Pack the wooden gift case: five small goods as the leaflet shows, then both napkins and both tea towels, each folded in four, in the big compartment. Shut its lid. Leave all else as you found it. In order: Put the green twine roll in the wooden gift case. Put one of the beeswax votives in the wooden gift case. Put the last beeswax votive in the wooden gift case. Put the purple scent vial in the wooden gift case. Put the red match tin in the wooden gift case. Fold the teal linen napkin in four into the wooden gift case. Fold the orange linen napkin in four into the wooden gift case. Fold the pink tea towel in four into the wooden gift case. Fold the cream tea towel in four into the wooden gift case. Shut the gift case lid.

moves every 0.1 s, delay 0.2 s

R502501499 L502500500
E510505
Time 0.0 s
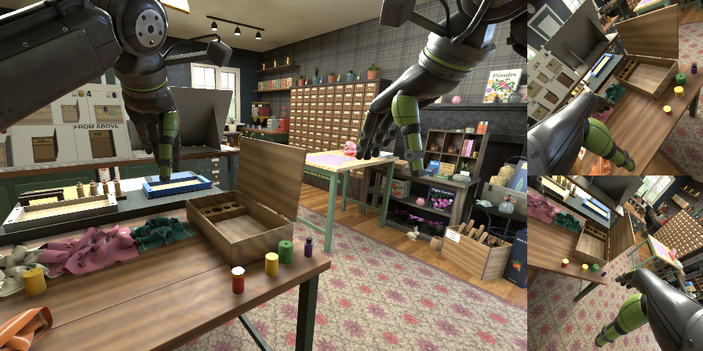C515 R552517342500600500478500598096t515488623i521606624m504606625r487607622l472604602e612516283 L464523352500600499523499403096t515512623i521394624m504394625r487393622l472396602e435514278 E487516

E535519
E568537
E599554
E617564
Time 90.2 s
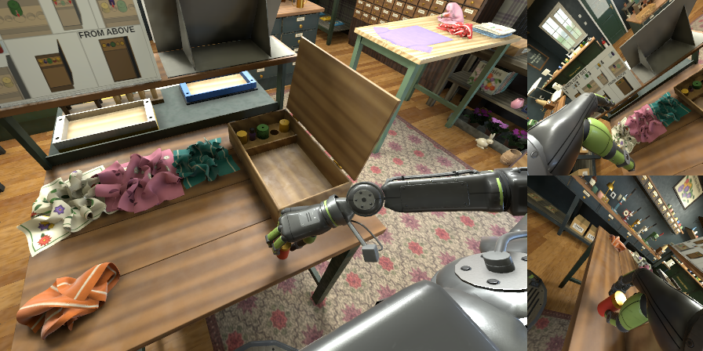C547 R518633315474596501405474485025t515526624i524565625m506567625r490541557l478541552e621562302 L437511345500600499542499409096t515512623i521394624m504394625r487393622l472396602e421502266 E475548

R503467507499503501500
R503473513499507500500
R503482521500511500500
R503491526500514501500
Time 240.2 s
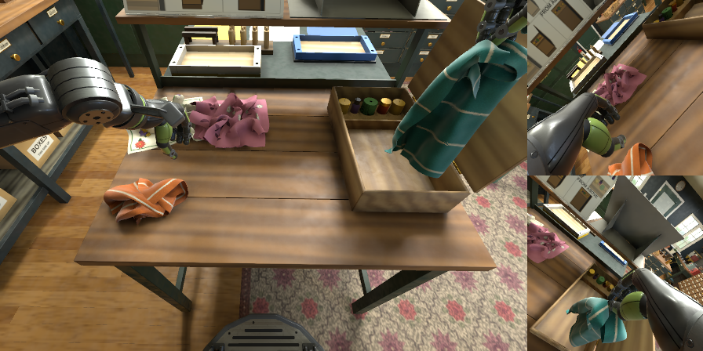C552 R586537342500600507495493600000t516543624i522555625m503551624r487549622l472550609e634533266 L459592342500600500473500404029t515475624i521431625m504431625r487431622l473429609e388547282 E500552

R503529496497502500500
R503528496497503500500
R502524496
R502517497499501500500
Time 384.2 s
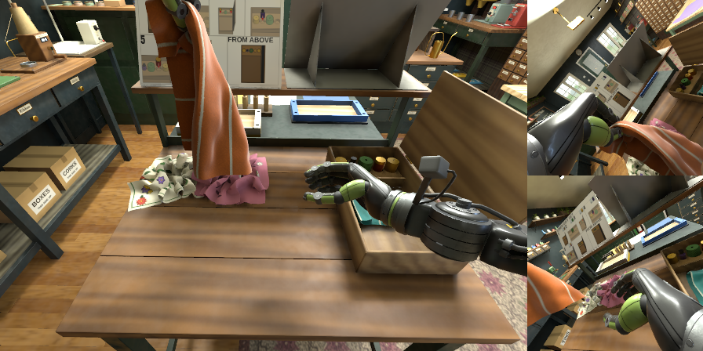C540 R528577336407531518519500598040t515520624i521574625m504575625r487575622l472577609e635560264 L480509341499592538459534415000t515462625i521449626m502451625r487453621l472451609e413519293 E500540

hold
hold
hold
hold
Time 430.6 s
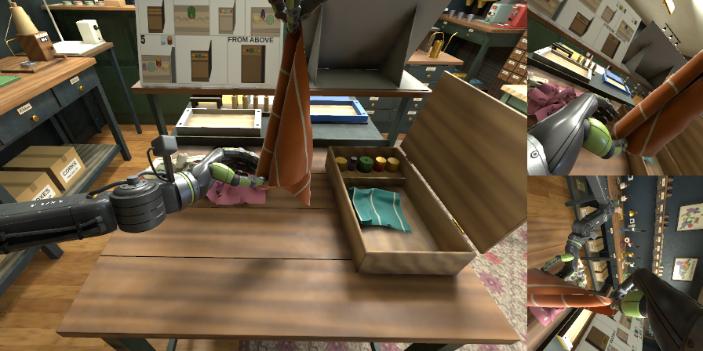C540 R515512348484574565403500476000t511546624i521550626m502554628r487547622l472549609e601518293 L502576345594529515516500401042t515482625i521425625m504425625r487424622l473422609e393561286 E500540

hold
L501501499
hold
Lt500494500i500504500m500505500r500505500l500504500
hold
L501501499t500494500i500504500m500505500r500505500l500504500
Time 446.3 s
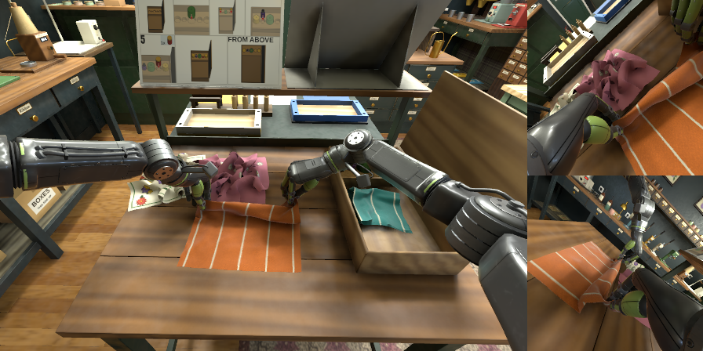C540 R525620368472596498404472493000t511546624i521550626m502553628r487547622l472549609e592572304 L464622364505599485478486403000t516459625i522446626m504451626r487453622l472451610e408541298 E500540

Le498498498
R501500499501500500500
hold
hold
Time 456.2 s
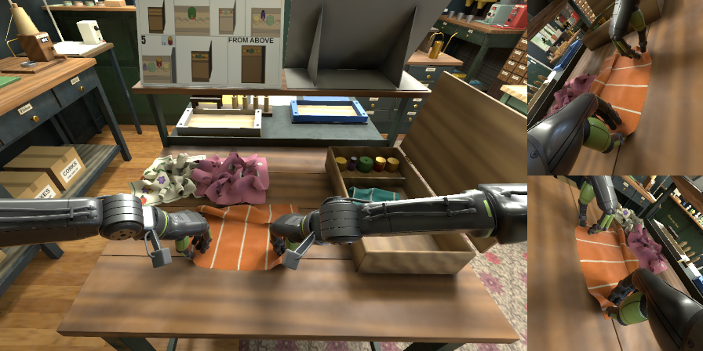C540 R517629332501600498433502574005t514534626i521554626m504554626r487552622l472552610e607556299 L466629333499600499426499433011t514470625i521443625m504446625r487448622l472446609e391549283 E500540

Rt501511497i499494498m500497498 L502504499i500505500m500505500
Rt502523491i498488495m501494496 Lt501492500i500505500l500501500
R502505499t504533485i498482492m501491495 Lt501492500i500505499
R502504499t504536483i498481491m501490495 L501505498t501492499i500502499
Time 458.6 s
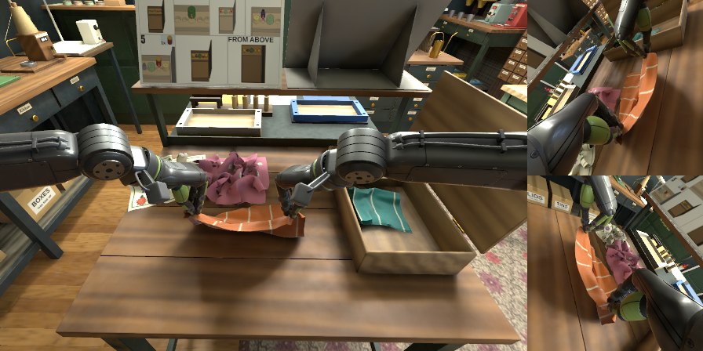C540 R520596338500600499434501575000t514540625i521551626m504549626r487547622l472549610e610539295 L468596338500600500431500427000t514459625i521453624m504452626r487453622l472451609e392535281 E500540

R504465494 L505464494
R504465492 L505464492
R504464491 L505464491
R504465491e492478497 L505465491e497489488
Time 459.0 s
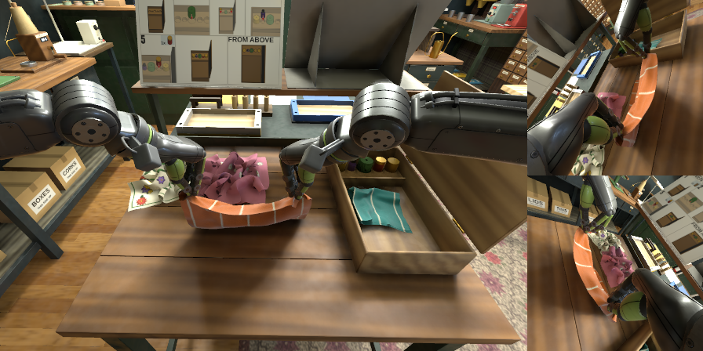C540 R521580337500600499434501575000t514540625i521551626m504549626r487547622l472549610e612532291 L470580337500600500431500427000t514459625i521453624m504452626r487453622l472451609e392529279 E500540

R505465492 L505465491
R505465490 L505465490
R505466487 L505466487
R505472481 L505472480
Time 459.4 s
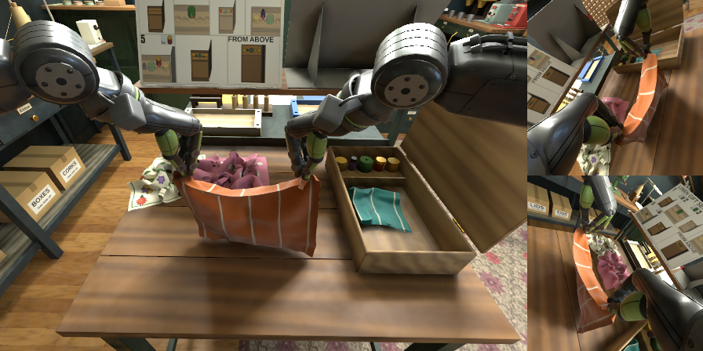C540 R522564333500600500434500575000t514540625i521551626m504549626r487547622l472549610e613525288 L471565334500600500431500427000t514459625i521453624m504452626r487453622l472451609e393522276 E500540

R505481472 L506481472
R506491466e500486491 L506490466e488499480
R506499464 L506498464e486502479
R505504467500500500500 L505503467e486506482
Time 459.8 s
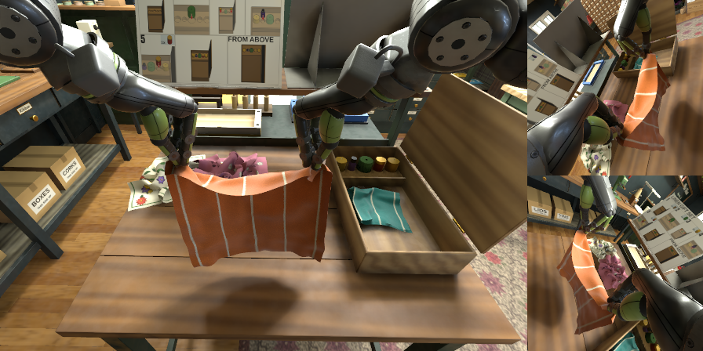C540 R524554324500600500434500575000t514540625i521551626m504549626r487547622l472549610e614521283 L473554324500600500431500427000t514458625i521453625m504452626r487453622l472451609e393518273 E500540

R504505474 L505504474e487508486
R503503484 L504503484e490507489
R503502493 L502502493
R502501498
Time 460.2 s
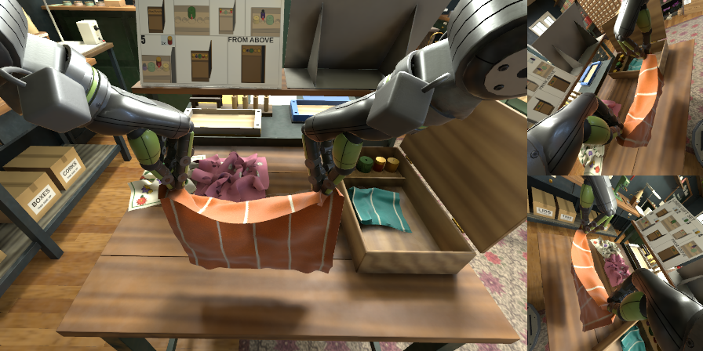C540 R525554312500600500434500575000t514540625i521551626m504549626r487547622l472549610e619519278 L474555312499600500431500427000t514458625i521453625m504452626r487453622l472451609e391517268 E500540

hold
L502501499
hold
hold
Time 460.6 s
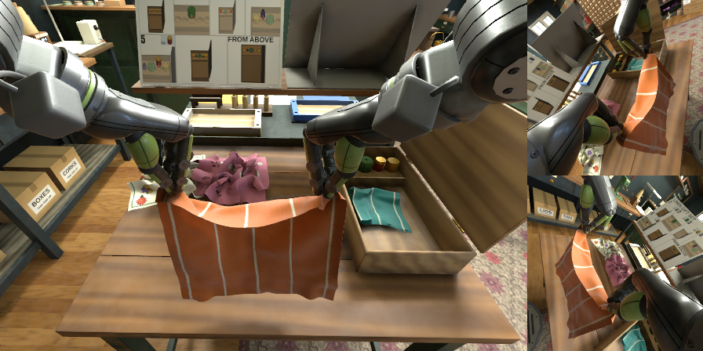C540 R525554311500600500434501575000t514540625i521551626m504549626r487547622l472549610e619519277 L474555311499600500431500427000t514458625i521453625m504452626r487453622l472451609e390517267 E500540

hold
hold
hold
hold
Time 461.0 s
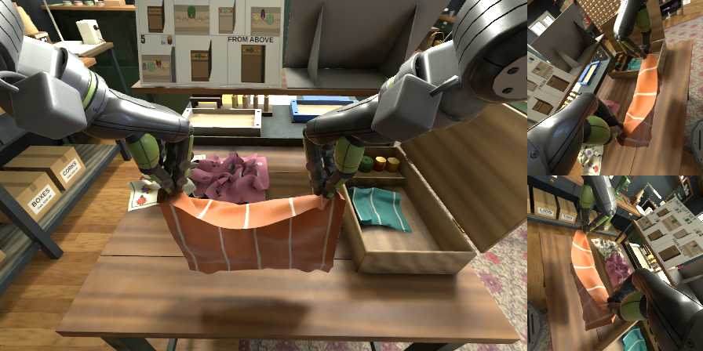C540 R525554311500600500434501575000t514540625i521551626m504549626r487547622l472549610e619519277 L474555311499600500431499427000t514458625i521453625m504451626r487453622l472451609e390517267 E500540

hold
hold
hold
hold
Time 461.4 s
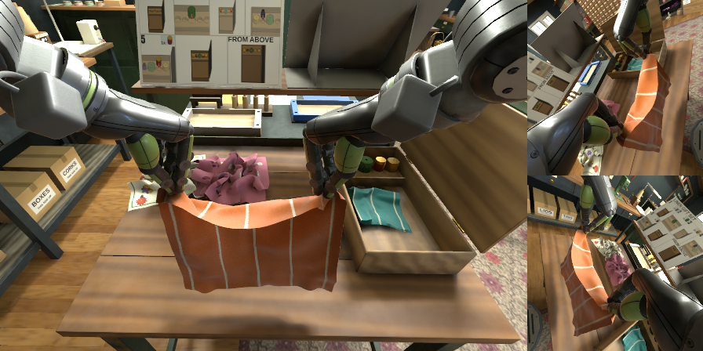C540 R525554311500600500434501575000t514540625i521551626m504549626r487547622l472549610e619519277 L474555311499600500431499427000t514458625i521453625m504451626r487453622l472451609e390517267 E500540

hold
hold
hold
hold
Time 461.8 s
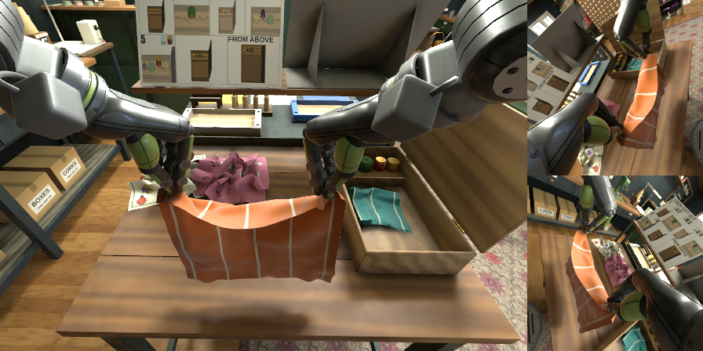C540 R525554311500600500434501575000t514540625i521551626m504549626r487547622l472549610e619519277 L474555311499600500431499427000t514458625i521453625m504451626r487453622l472451609e390517267 E500540

hold
hold
hold
hold
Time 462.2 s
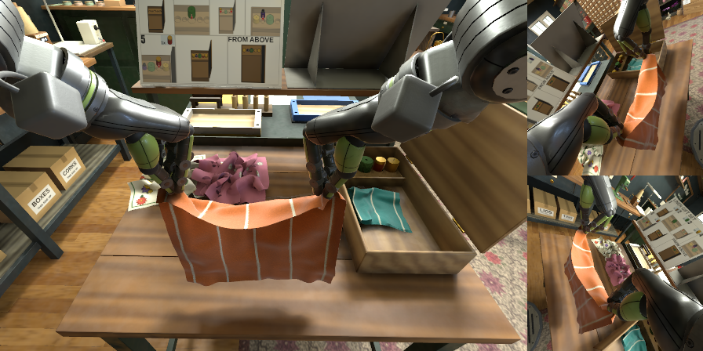C540 R525554311500600500434501575000t514540625i521551626m504549626r487547622l472549610e619519277 L474555311499600500431499427000t514458625i521453625m504451626r487453622l472451609e390517267 E500540

hold
R502508498 L502507499500499499500
R502516497 L502514498
R502524499 L501522500
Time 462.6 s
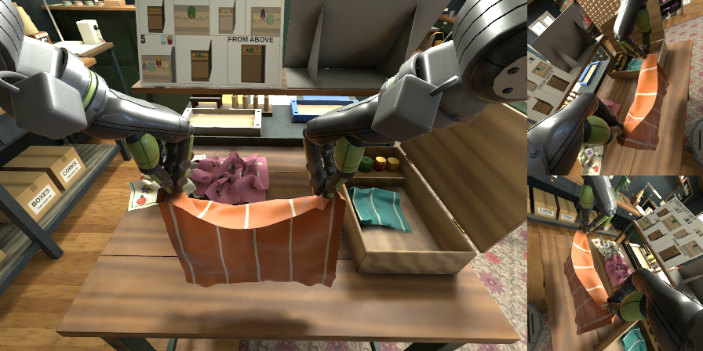C540 R525555311500600500434500575000t514540625i521551626m504549626r487547622l472549610e619519277 L474555311500600500432500427000t514458625i521453625m504451626r487453622l472451609e390517267 E500540

R503528503501500500500 L502528505
R503528512 L502528513
R503525520 L502525520
R502523524 L502523524e497511505
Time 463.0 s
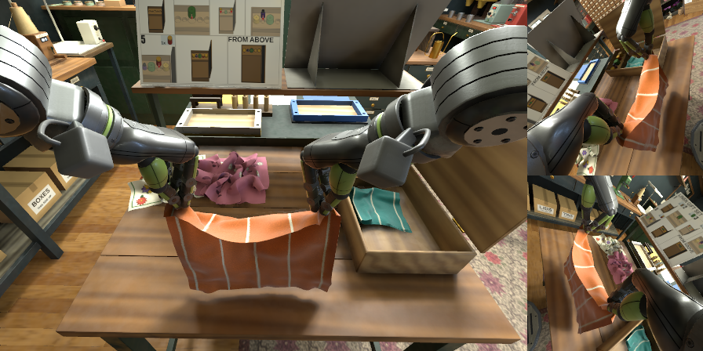C540 R525565312500600500434500575000t514540625i521551626m504549626r487547622l472549610e620523278 L474565313500600500432500427000t514458625i521453625m504451626r487453622l472451609e389521268 E500540

R502522524 L501522524e498510505
R502522524 L501522524e498511506
R502522524 L501522524
R502522524 L502522524
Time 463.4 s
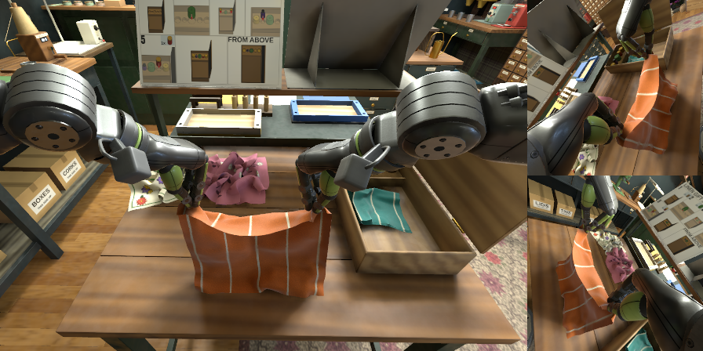C540 R526575322500600500434500575000t514540625i521551626m504549626r487547622l472549610e619528282 L474575323500600499432500427000t514458625i521453625m504451626r487453622l472451609e391524273 E500540

R502522524 L502522524
R501521525e485504516 L502521525
R502520525e484504516 L501521525
R502520525e484505516 L501520525
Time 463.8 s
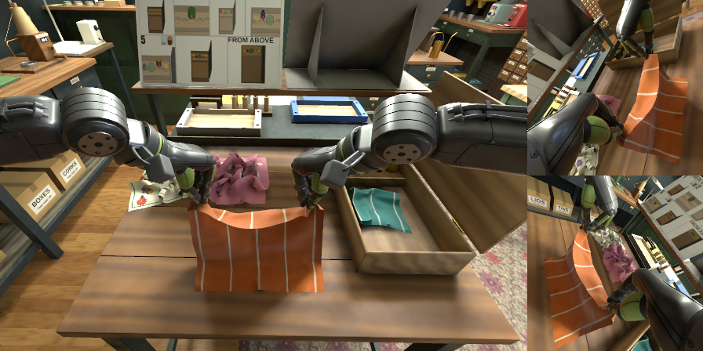C540 R526584333501600500434500575000t514540625i521551626m504549626r487547622l472549610e617533287 L475584334501600499432500427000t514458625i521453625m504451626r487453622l472451609e394527280 E500540

R502520525 L502520525
R502520526 L502520525
R502520526 L502520525e505510509
R501520525 L502519525
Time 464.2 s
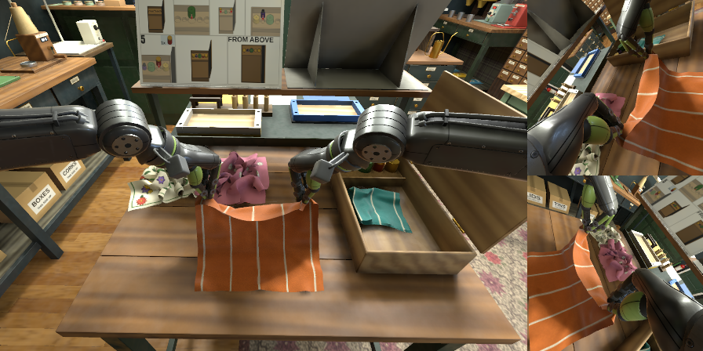C540 R526592344501600500434500575000t514540625i521551626m504549626r487547622l472549610e614537291 L475592345501600499432500427000t514458625i521453625m504451626r487453622l472451609e398531286 E500540

R502519524 L502519524
R502515520 L501516520
R501511514 L501511513
R501506507 L502505506
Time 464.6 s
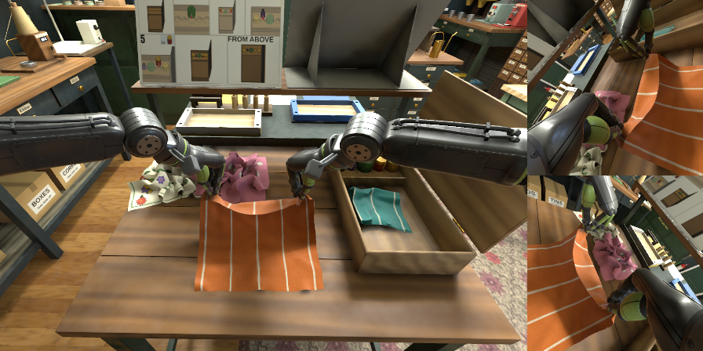C540 R526601355501600500434501575000t514540625i521551626m504549626r487547622l472549610e610542296 L475601356501600499432500427000t514458625i521453625m504451626r487453622l472451609e403535292 E500540

L502502501
hold
hold
R501500499
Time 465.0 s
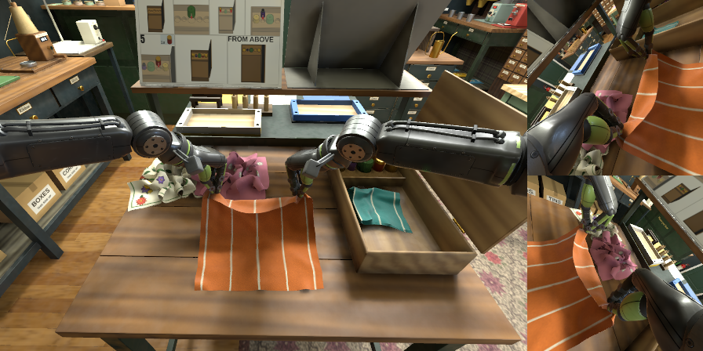C540 R526603358500600500434500575000t514540625i521551626m504549626r487547622l472549610e608544297 L475602359501600500432500427000t514458625i521453625m504451626r487453622l472451609e404537294 E500540

hold
hold
hold
L501500498
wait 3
R502505496500499500500 L502504494
R503509491500497501500 L504508488501501501500
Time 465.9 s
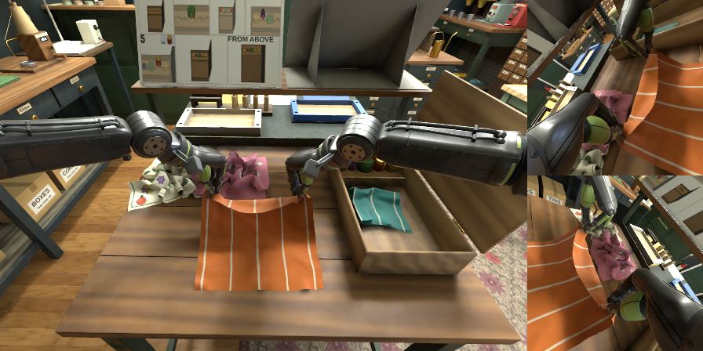C540 R526602358500600500434500575000t514540625i521551626m504549626r487547622l472549610e608544297 L475602359501600500432500427000t514458625i521453625m504451626r487453622l472451609e404537294 E500540

R504512486500496501500e500500500 L505512482501503501500
R504513482500495501500 L506513477
R504511477 L504511473500502500500e487501489
R503508473 L503508471
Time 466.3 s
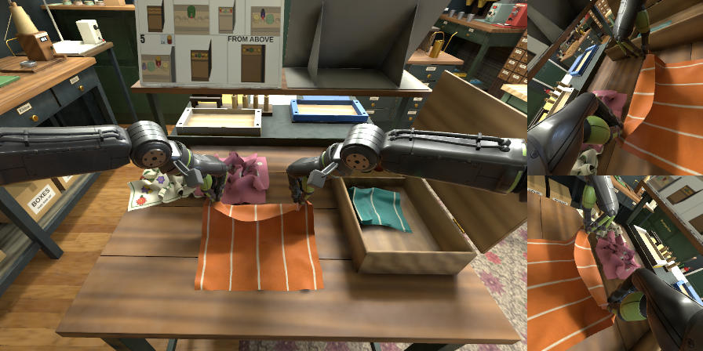C540 R527606354500600500431500572000t514540625i521551626m504549626r487547622l472549610e610545296 L476606353500600501430500428000t514458625i521453625m504451626r487453622l472451609e403537293 E500540

R503505472 L504505470
R503506472 L503506470
R502507473 L503507471
R502509473 L503510472
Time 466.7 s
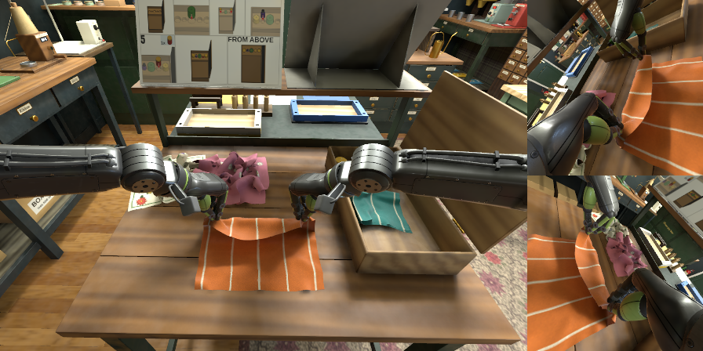C540 R528609343499600500429499571000t514540625i521551626m504549626r487547622l472549610e615546292 L477609342500600501429501429000t514458625i521453625m504451626r487453622l472451609e399538290 E500540

R502511474 L503512472e489506489
R502514474499500500500 L503514473
R502516475 L503516474
R502516477e496503504 L502517475499500501500
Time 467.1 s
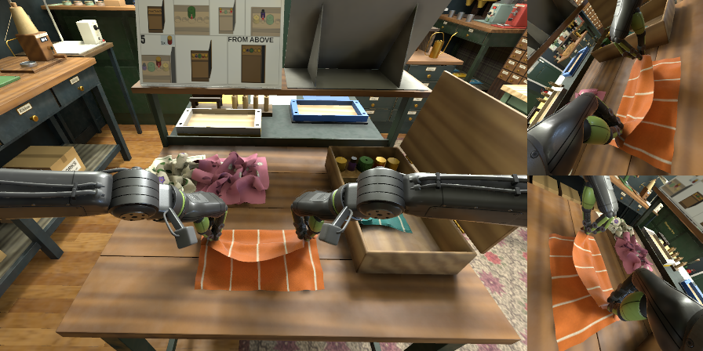C540 R528613332499600500429499571000t514540625i521551626m504549626r487547622l472549610e619548289 L478613330500600501429501429000t514458625i521453625m504451626r487453622l472451609e396540287 E500540

R501513482e496502505 L501514480
R501509487 L502511486
R501506492 L501507492
hold
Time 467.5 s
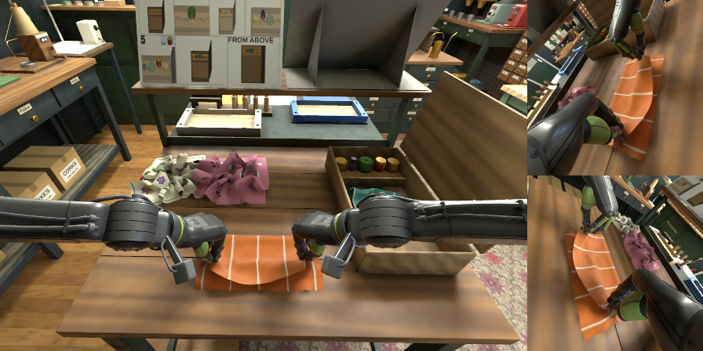C540 R528619323499600500430500571000t514540625i521551626m504549626r487547622l472549610e620551287 L478619321500600500430500429000t514458625i521453625m504451626r487453622l472451609e394544286 E500540

hold
L502501499
hold
hold
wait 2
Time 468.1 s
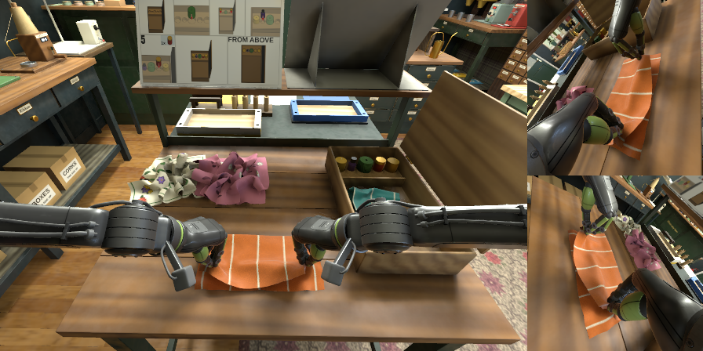C540 R528619322499600499429500571000t514540625i521551626m504549626r487547622l472549610e621552287 L478620320500600500430500429000t514458625i521453625m504451626r487453622l472451609e393546286 E500540

R503503498 L501503498
R504506497 L501505497
R505509495501499499500 L501508495
R505510494 L500510494500500499500
R505512496 L500512496
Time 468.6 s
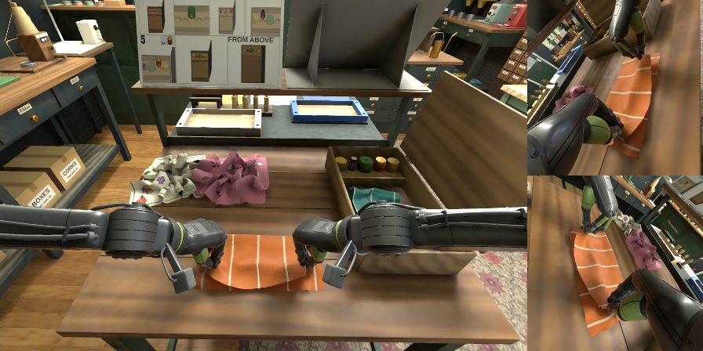C540 R529621321499600500429500571000t514540625i521551626m504549626r487547622l472549610e621553286 L478621319500600500429500429000t514458625i521453625m504451626r487453622l472451609e393546286 E500540

R503512498 L501513498
R500511502 L503512501
R497510505 L504510503
R497509505 L503508503
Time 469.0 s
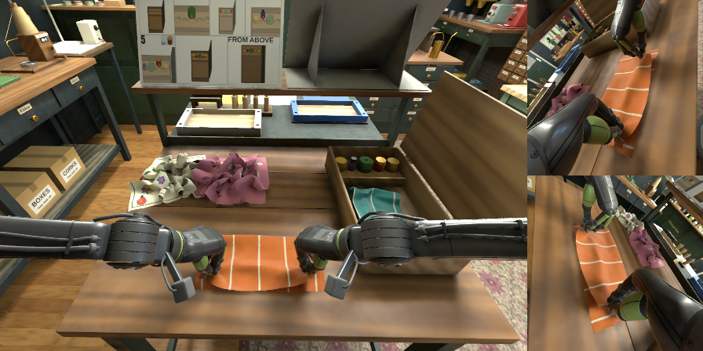C540 R530625320500600500429500570000t514540625i521551626m504549626r487547622l472549610e622555286 L477625318501600500430500429000t514458625i521453625m504451626r487453622l472451609e393550285 E500540

R498506504 L502506503
hold
R501501500
hold
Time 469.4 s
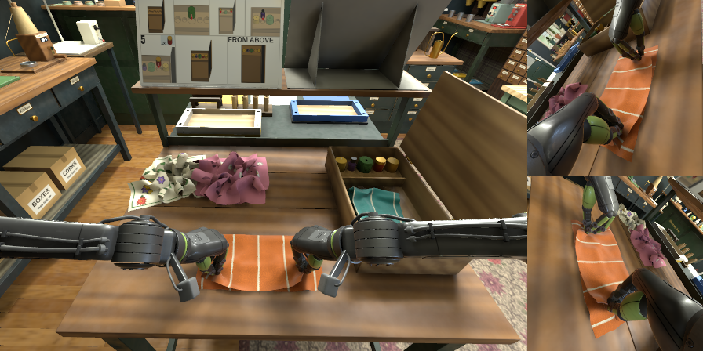C540 R528628322500600500429500570000t514540625i521551626m504549626r487547622l472549610e620557288 L478628320501600500430500429000t514458625i521453625m504451626r487453622l472451609e394552287 E500540

hold
hold
R501502499 L501502499
hold
R501502500
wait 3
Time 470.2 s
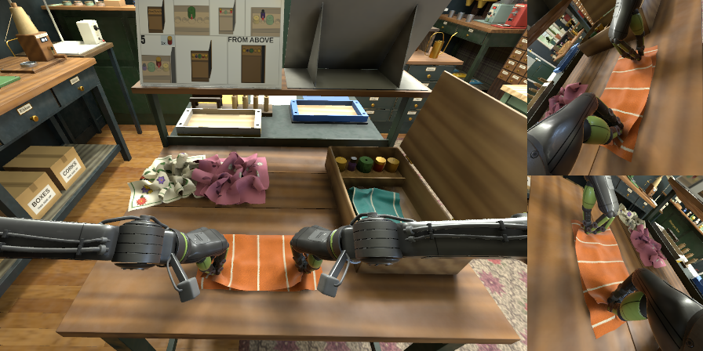C540 R528628323500600500429500570000t514540625i521551626m504549626r487547622l472549610e620558288 L478628320501600500430501429000t514458625i521453625m504451626r487453622l472451609e394552287 E500540

R502502499t504529487i499484493m500493496r500502500l500502500 Lt504473487i498512494m500507495r500498500l499498500
Rt502511495i500499499m500505499r500507500l499509501 L501501498t503492495i500496501m499494499r500493500l497490501
R503502498t501488499i502515500m500515500r499524502l499520501 L500501497t501512499i499481501m500483499r499481502l498481501
R503501497t502480500i503519500m500518500r499525501l500520500 L500501497t501521501i498478501m501480500r500481500l500480500
R503501497t501479500i501518499m500514499r500516499l501515499 L499501497t500523502i499484500m501484500
R503501497t500489500m500511500l501508499 L499501496t500513501i500490500m500491500r501492499l501493499
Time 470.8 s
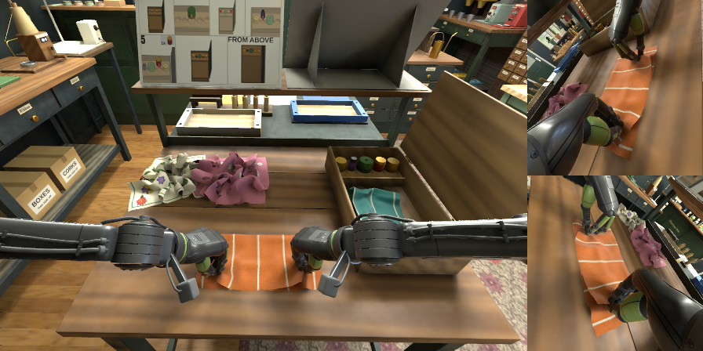C540 R529629322500600500429500570000t514540624i520555626m504555625r487557623l471559611e620558288 L478628320501600500430501429000t515457623i522446626m503444625r487444622l470441610e394552287 E500540

R503501497t500498500m500506500r501501499l501504499 L499501496m500497500r500494500l502496499
R503501497i500501500 L499501497t500501500r500496500
R504501497 L499501497l501498500
R504501497 L500501497
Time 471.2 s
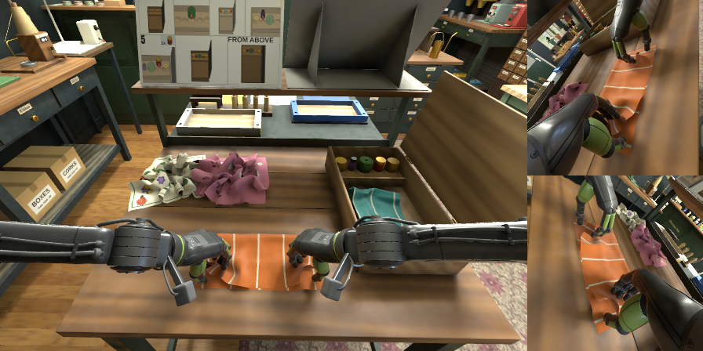C540 R529629321500600500429500570037t515521624i521572625m504572625r487573622l472574609e621558287 L477628319501600500430501429036t515479625i521428626m504428625r488429622l472427609e393552285 E500540

R503501497 L499501497
R503501497 L499502497
R503502498 L499502497
R503502498 L499502496
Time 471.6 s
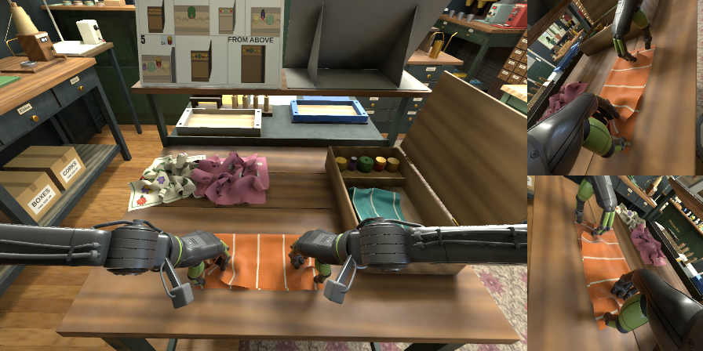C540 R530629320500600500429500570036t515521625i521572625m504573625r488573622l472575609e622558286 L476628318501600500430501429036t515479625i521428626m504428625r487427622l473425609e392552284 E500540

R503502498
L501502498i500501499
Rt500499500
hold
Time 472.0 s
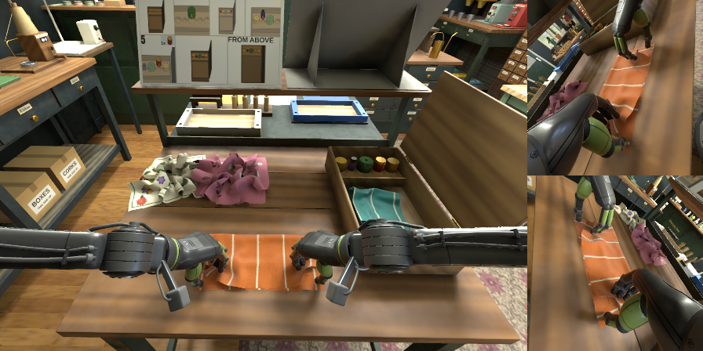C540 R531629320500600500429500570036t515522624i521572625m504573625r488573622l472575609e622558285 L475629317501600500430501429036t515479625i521427626m504428625r487427622l473425609e391553283 E500540

hold
Rt500498500
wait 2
R505494495t500498500 L498494496
R507486492500499500500 L494485493
R502480495500496500500t500499500 L491477494
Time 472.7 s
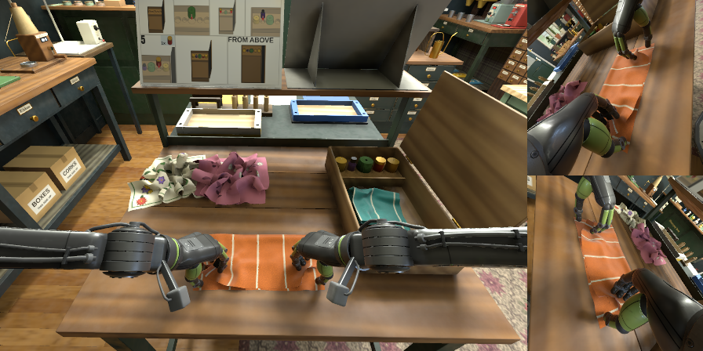C540 R531629319500600500429500570036t515521624i521572625m504573625r488573622l472575609e622558285 L475628317501600500429500429036t515479625i521428625m504428625r487427622l473425609e391553283 E500540

R494480499500491500500t500501500 L488474498
R486485504500487500500 L487476505500500501500
R480490507500485500500 L488479509
R478492509500483500500 L488480511
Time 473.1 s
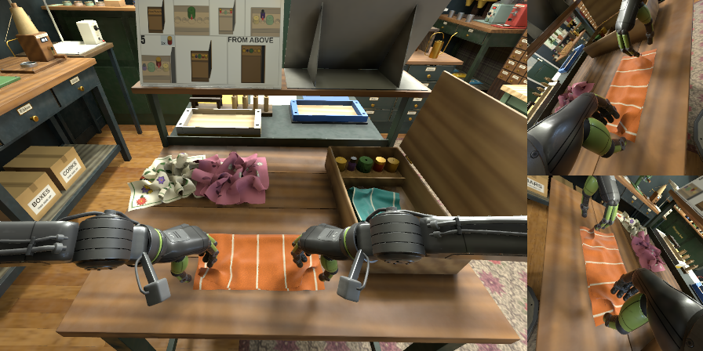C540 R531621318500600500423500564037t515521624i521572625m504573625r488573622l472575609e624553283 L470618316501600500430501429036t515479625i521428625m504428625r487427622l473425609e386547277 E500540

R478492509500483500500e471483526 L489480510
R478492509500483500500 L488479510
R478492509500484500500 L488479510500501500500
R478492509500484501500 L488480510
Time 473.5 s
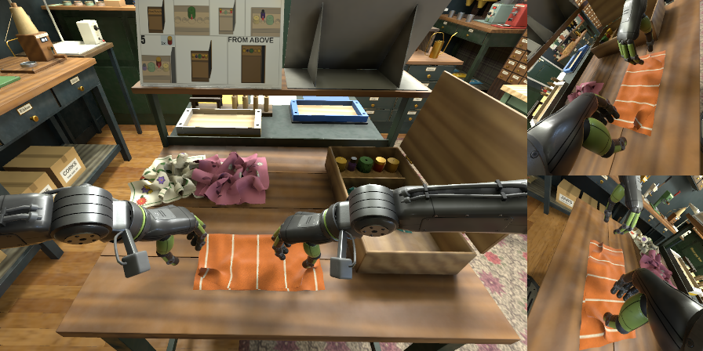C540 R521617322501600500410501543037t515521624i521572625m504573625r488573622l472575609e616548291 L464610321500600500429500429036t515479625i521428625m504428625r487427622l473425609e384543272 E500540

R478492509500483501500 L489480510
R478492509500483500500 L489480510500500501500e494497486
R479493509500484500500 L489481510e495495487
R483494507500487500500 L491484508
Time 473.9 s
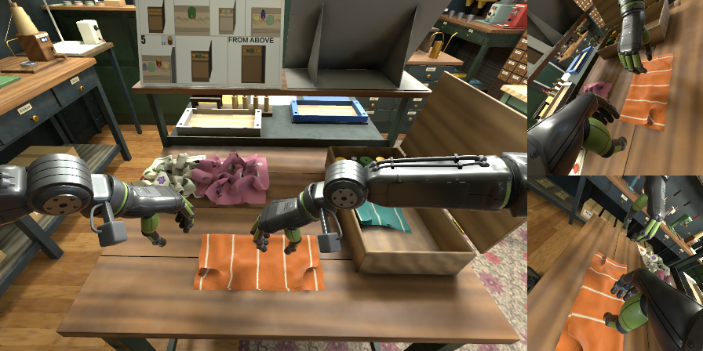C540 R511613326501600500402501519037t515521624i521572625m504573625r488573622l472575609e607546298 L459601325500600500429500430036t515479625i521428625m504428625r487427622l473425609e382540267 E500540

R488496504500490501500 L494489505
R494498501 L498494502
R499500500
R501500500501500500500
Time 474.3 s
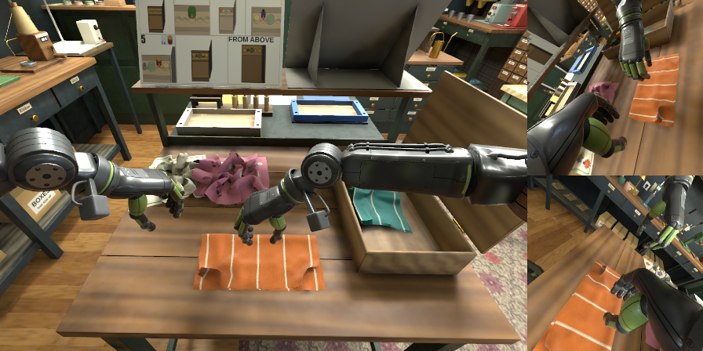C540 R504611329500600499400500502037t515521624i521572625m504573625r488573622l472575609e600549303 L455594329500600500429500430036t515479625i521428625m504428625r487427622l473425609e382538265 E500540

hold
hold
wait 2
L502502499
L502502500
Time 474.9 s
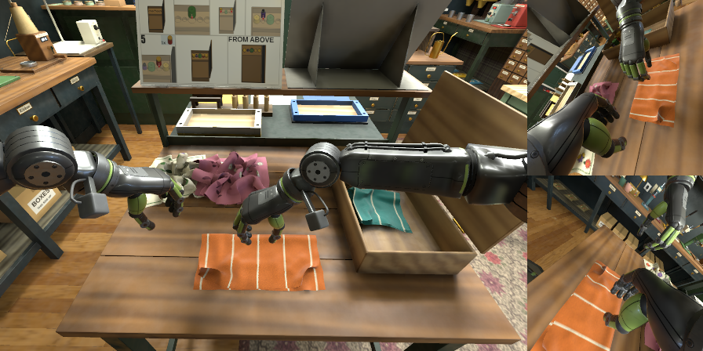C540 R503611329500600500400500501037t515521624i521572625m504573625r488573622l472575609e599549303 L455594329500600500429500430036t515479625i521428625m504428625r487427622l473425609e382538265 E500540

hold
hold
hold
R502505498t500491500i500509500m500509500r500509500l501507500
R502510498e490499505
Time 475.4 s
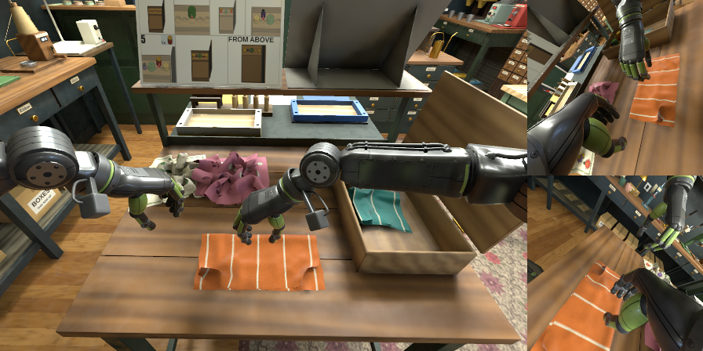C540 R503611329500600500400500502037t515521624i521572625m504573625r488573622l472575609e599549303 L455594329500600500429500430036t515479625i521428625m504428625r487427622l473425609e382538265 E500540

R502515497l500506500e488501506
R501518497500499499500t500497500r500503500l499504500e488503506
R501521496r500501500
R501520497
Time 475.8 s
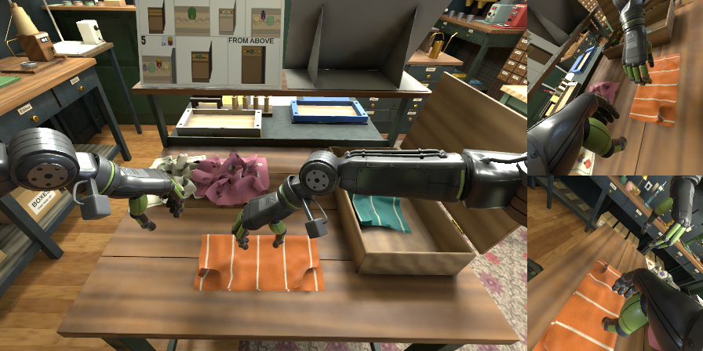C540 R504616329501600500400501501054t515513624i521581625m504581625r488582622l473582609e599550304 L455595329500600500429500430036t515479625i521428625m504428625r487427622l473425609e382538265 E500540

R502519498
R502520499
R501517499
R501512499
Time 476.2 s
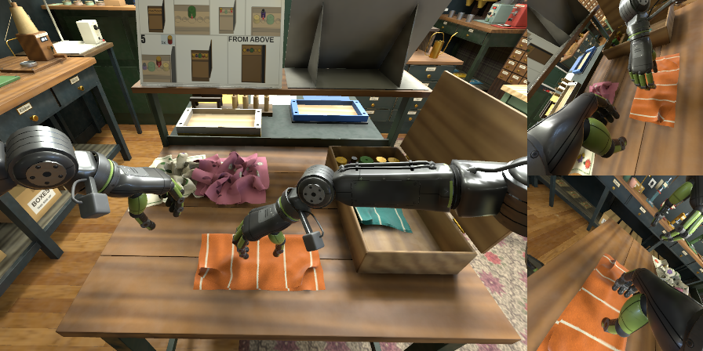C540 R504623328501600500400501501055t515512624i521581625m504582625r488582622l472584609e598554304 L455594329500600500429500430036t515479625i521428625m504428625r487427622l473425609e382538265 E500540

R501506499
hold
hold
R502501499
